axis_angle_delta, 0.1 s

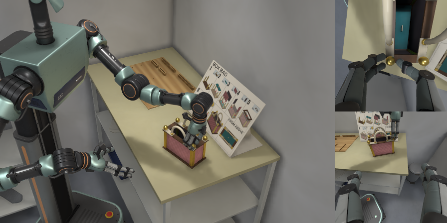R 411 -153 216, 50 71 -50, 82 -58 0, 126, tips 0 -75 146, 12 74 147, -12 74 147. L 626 116 143, -10 4 -99, 46 89 -1, 23, tips 0 20 145, 12 -20 146, -12 -19 146. Base. Camera 922 -1027 1251, -27 74 -62, 94 35 1

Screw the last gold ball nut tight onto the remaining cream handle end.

right position: 0.0 0.0 0.0; index: 0.0 0.0 0.0; middle: 0.0 0.0 0.0
left position: -0.1 0.0 0.2; rotation: 0.04 -0.11 0.99 26.2; gripper: 2.4; thumb: 0.0 0.1 0.1; index: 0.0 0.0 0.0; middle: 0.0 -0.1 0.1
base: 0.0 0.0 0.0
